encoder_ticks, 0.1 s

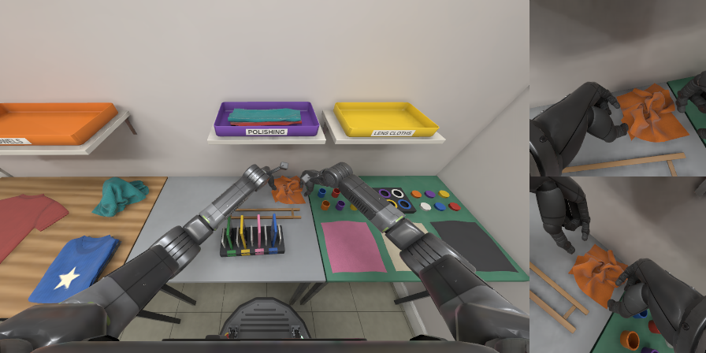R joints 39 32 -45 81 43 -55 21, 562 -175 88, -4 15 -99, 97 23 0, 20, tips 15 23 124, 15 71 126, 6 44 74, -10 40 66, -22 39 59. L joints 41 3 -47 69 10 -58 67, 589 -40 98, 8 -40 -91, -98 -21 0, 21, tips 15 -22 124, 15 -72 125, 7 -43 74, -10 -40 66, -21 -39 59. Torso joints 391. Base. Head 0 47. Camera 73 -2 703, 68 0 -73, 0 -100 0
2494,2410,1533,2966,2539,1421,2292,20,15,23,124,15,71,126,6,44,74,-10,40,66,-22,39,59,2511,2081,1511,2835,2160,1384,2814,21,15,-22,124,15,-72,125,7,-43,74,-10,-40,66,-21,-39,59,391,0,0,2048,2047,2584

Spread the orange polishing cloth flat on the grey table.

2497,2398,1530,2938,2539,1437,2280,20,14,22,124,15,71,126,6,44,74,-10,40,65,-21,40,59,2518,2069,1511,2799,2157,1408,2811,21,15,-22,124,15,-72,125,7,-43,74,-10,-41,66,-21,-39,59,391,0,0,2048,2047,2584
